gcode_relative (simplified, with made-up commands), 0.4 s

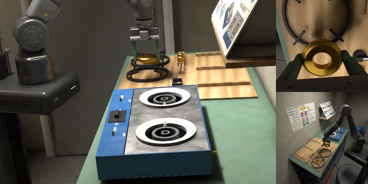R 416 233 928, -1 0 -100, 96 27 -1, 78. Base. Camera 1037 -1394 1416, -36 87 -34, 93 35 -8

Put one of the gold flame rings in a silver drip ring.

G91 G1 X38.8 Y-88.1 Z13.4 A0.1 B-0.3 C0.6 S67.7
